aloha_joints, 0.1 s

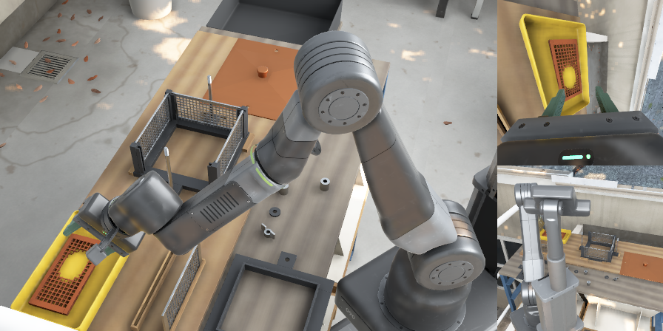R joints 29 37 97 -64 17 -9, 561 -378 965, 41 -52 -75, 46 -59 66, 59. Torso joints 418. Camera 689 357 1894, -37 -57 -73, -83 55 -1
[0.508, 0.639, 1.687, -1.122, 0.294, -0.160, 0.53, 0.418]

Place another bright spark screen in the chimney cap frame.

[0.458, 0.586, 1.632, -0.656, 0.438, -0.583, 0.27, 0.418]
